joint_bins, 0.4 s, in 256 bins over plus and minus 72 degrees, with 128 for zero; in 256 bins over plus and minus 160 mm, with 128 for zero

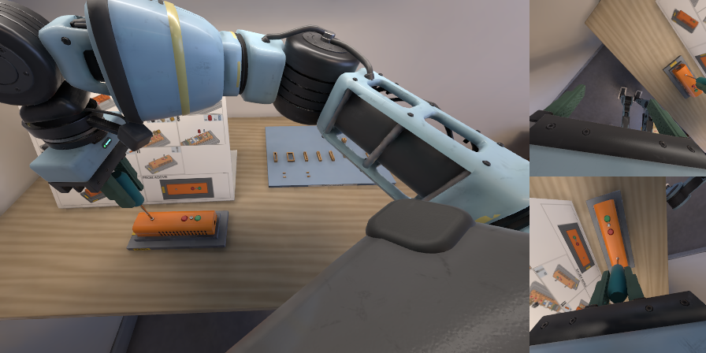R joints 133 6 -82 82 96 -100 -159, 514 30 142, 0 0 -100, -83 55 0, 25. L joints 157 54 -91 103 115 -109 53, 469 288 265, 0 0 -100, 0 -100 0, 110. Torso joints 270. Base. Head -34 48. Camera 220 -44 408, 55 -38 -74, -56 -83 0

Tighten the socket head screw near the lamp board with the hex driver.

128 128 126 128 129 130 137 1 127 128 128 128 128 129 128 255 131 128 128 128 128 128
